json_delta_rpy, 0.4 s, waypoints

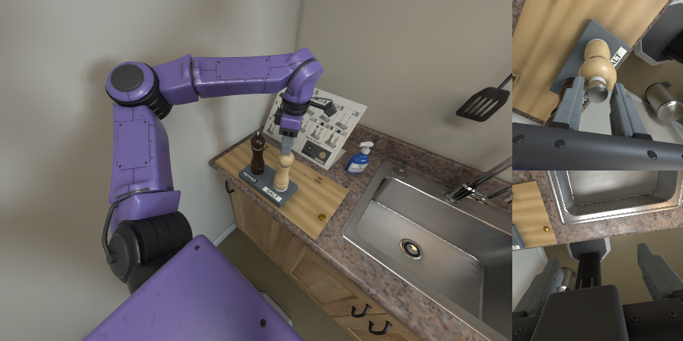R 552 -199 487, 0 0 -100, 0 -100 0, 94. L 481 245 254, 0 0 -100, -93 -37 0, 34. Base. Head 41 49. Camera 109 51 603, 50 43 -75, 66 -75 0

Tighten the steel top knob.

{"right": {"position": {"x": -0.1, "y": 0.0, "z": 0.0}}, "left": {"position": {"x": 0.0, "y": 0.1, "z": 0.3}, "rotation": {"roll": 0.3, "pitch": -0.3, "yaw": 60.7}}, "base": {"forward": 0.1, "left": 0.0, "turn_left": 0.0}}
